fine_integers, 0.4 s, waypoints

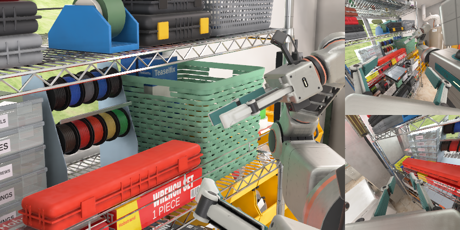R 280 -369 255, 92 15 -37, 9 -98 -17, 49. L 351 87 261, -8 -99 -7, -92 10 -38, 144. Camera 548 604 495, -17 -96 -23, -98 17 0
27953,-36863,25516,-24576,222,-16348,4856,35105,8699,26054,9608,-15780,13956,14398

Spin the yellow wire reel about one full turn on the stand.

34242,-36177,23776,-24301,5036,-15529,42,35128,8704,26049,9608,-15780,13951,14400
